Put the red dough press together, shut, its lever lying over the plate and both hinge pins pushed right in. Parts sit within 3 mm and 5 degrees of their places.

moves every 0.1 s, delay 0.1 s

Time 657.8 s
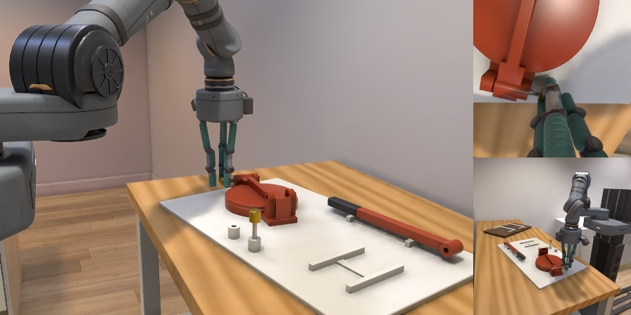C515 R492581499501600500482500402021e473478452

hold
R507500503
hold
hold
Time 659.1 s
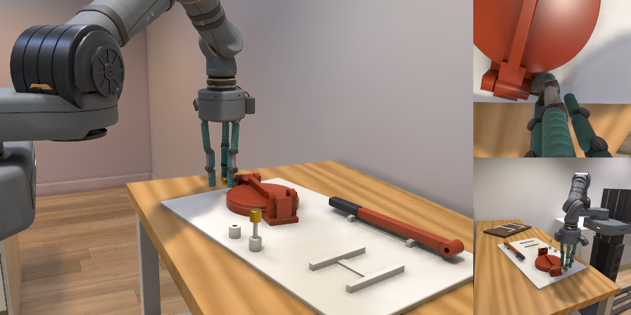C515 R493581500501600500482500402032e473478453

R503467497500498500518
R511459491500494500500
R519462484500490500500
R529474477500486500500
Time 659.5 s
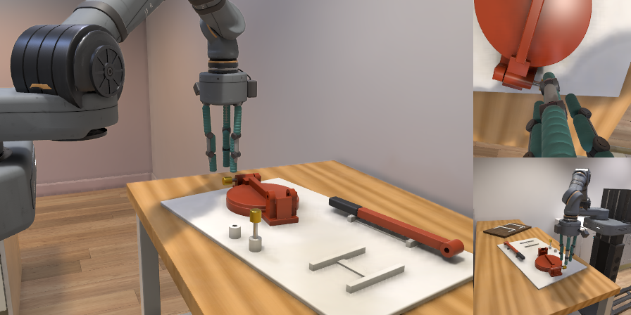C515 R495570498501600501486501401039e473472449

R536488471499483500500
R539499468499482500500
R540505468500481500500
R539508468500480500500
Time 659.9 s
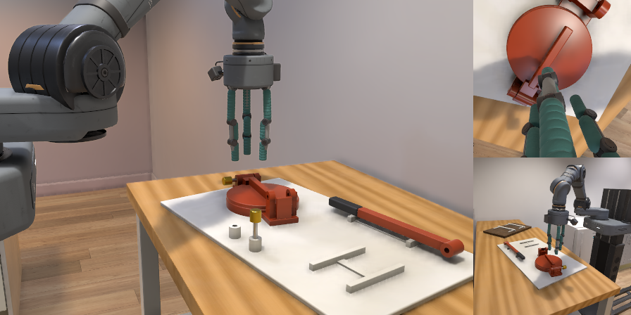C515 R509563487501600501509500400050e479468440

R539508467500481500500
R539508468499481500500
R540507469499480500500
R539507469500480500500
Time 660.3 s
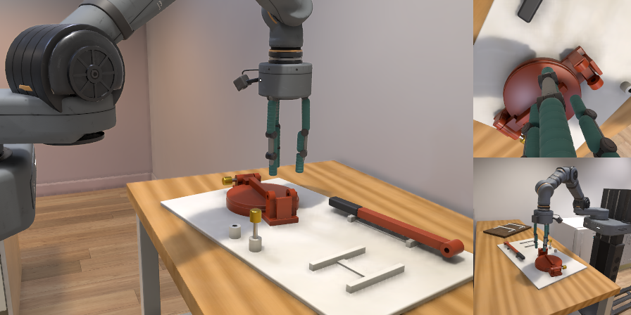C515 R526566473500600501537500407050e489471432

R539508468500481500500
R539508468500481500500
R540507468500481499500
R539507469500481499500
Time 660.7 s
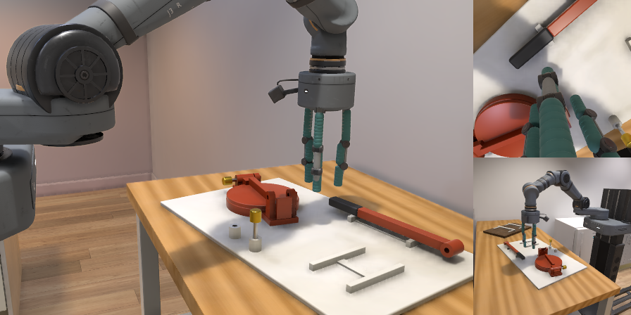C515 R543570459499600500562501422050e499476426

R539508468500481500500
R539508469500480500500
R538508470500481499500
R532506475500484499500
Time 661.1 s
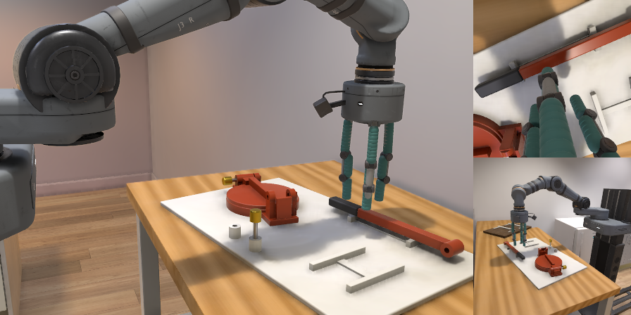C515 R559573445499600501582501442050e509484419

R524504481500488499500
R513502491500493499500
R505501497
hold
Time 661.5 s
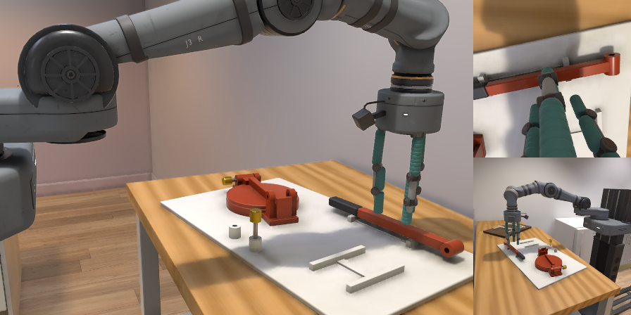C515 R570575437499600501591501458050e515493416

hold
R506504500500502500500
R511510499500503500500
R509515499
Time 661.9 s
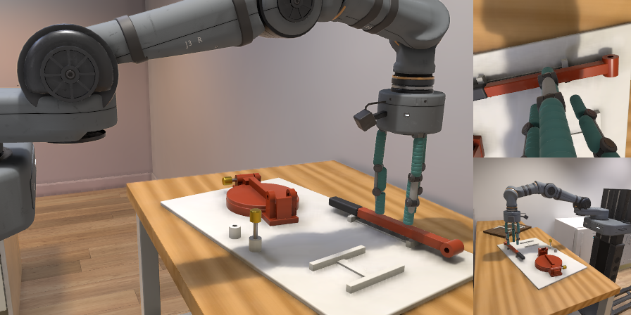C515 R571575437500600501590500457050e516495417

R503515500500501500500
R501512500
R500510500
hold
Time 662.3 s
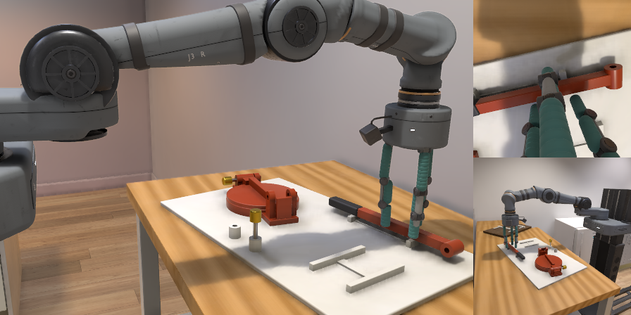C515 R573581437500600501590501455050e517502418

hold
hold
R500500499500500500465
hold
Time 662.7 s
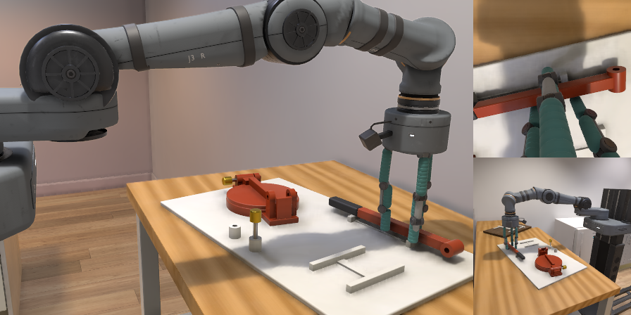C515 R573583437500600501590501455050e518502418

hold
hold
hold
hold
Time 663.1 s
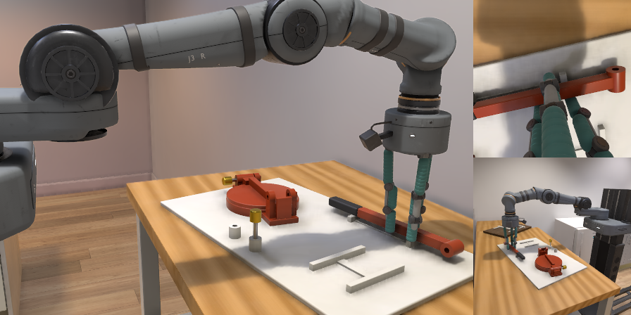C515 R573583436500600501590501455030e518502417

hold
hold
hold
hold
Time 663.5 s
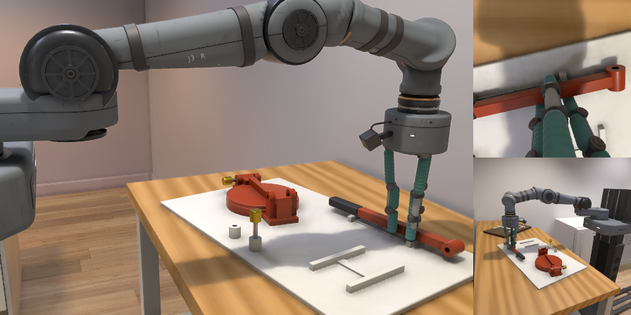C515 R573583436500600501590501456027e518502417

R495486504500501500500
R488473509500502500500
R475471518500503500500e484462503
R463479525500504500500e478462504
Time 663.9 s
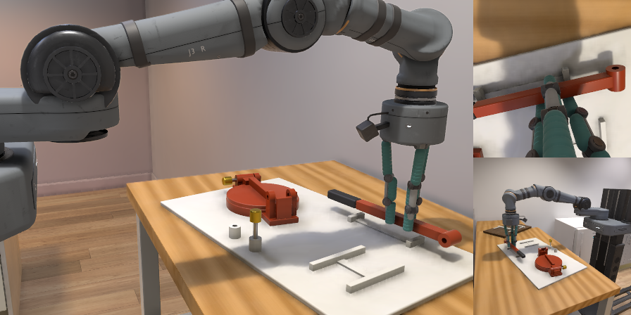C515 R571578438500600501589500454027e516496418

R458486529500505501500
R458489529500506501500
R458492529500506501500
R458492530500505501500
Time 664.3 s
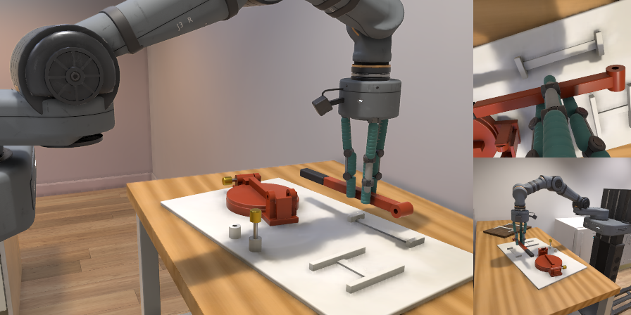C515 R555571450501600500585499448027e505481421

R458492529501505501500
R458492530501505501500
R459492529500505501500
R458492530500505501500
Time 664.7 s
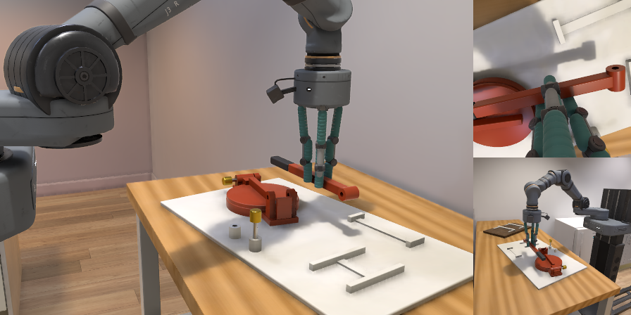C515 R537568463501600500581499441027e495473426

R459494530500505501500
R460496528501505501500
R468502522501504501500
R479506515500503500500
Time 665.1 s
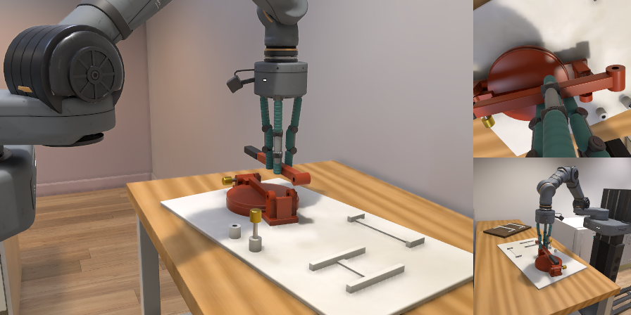C515 R519565475500600500576500435027e485469433

R490506508
R497502503
hold
hold
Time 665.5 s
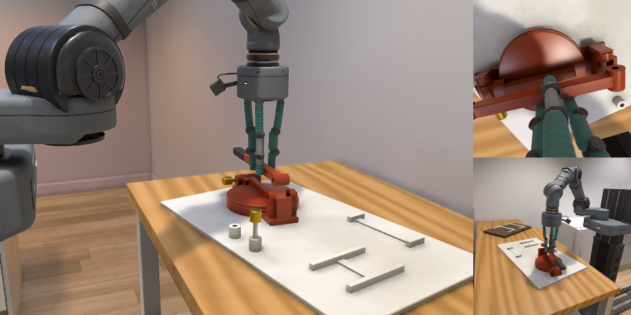C515 R514568480500600499574499433027e483469436

R500499500501500500500
R500500500
R501502500501500500500
R502506500502500500500
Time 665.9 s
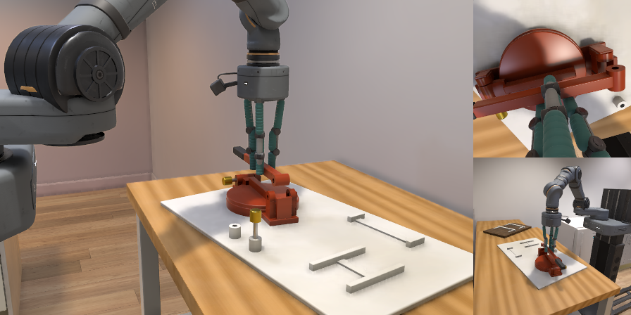C515 R514568480500600500574500433027e483469436

R501509500
R501511500
R500510500
R500509500e502507500
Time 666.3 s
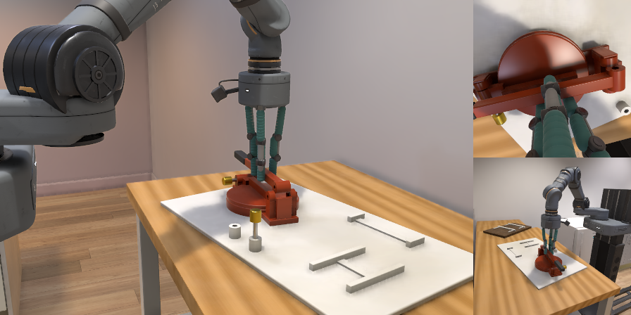C515 R514571480500600502574501433027e484471436

R500507500e502507499
R500506499
hold
R500501500
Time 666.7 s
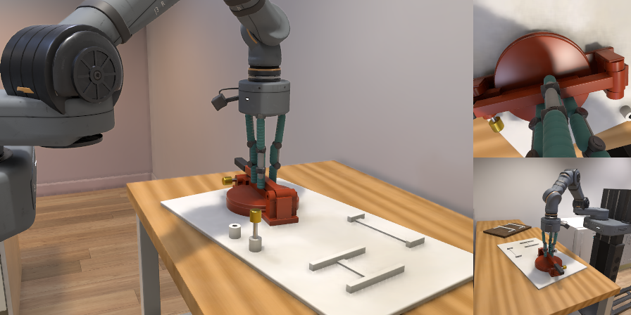C515 R514575480500600501574501433027e484473436

hold
hold
R500500500500500499518
hold
hold
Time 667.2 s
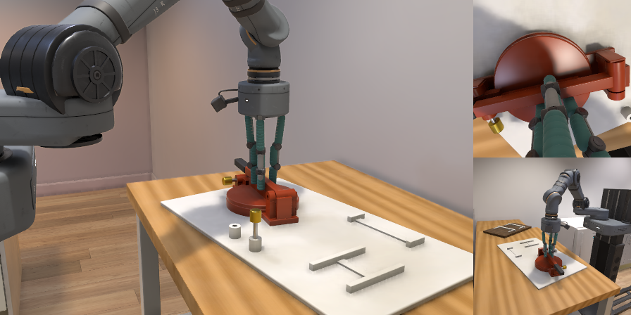C515 R514575480501600502574500433029e484473436

hold
hold
hold
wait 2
R500484500
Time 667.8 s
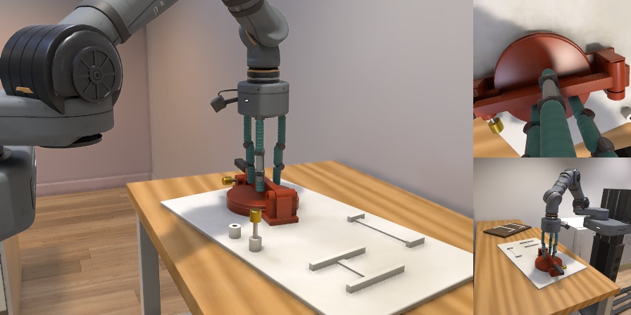C515 R514575480501600502574500433045e484473436

R500469498500502501491
R500468490503510505500
R500479479506520510500
R500489471507526514500
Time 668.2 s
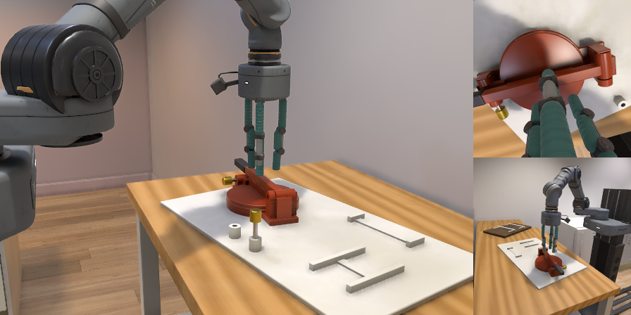C515 R514566478499600503570503429041e483468432

R500494468506529517500
R499496469505530519500
R499498470504529519500
R499498469502528520500
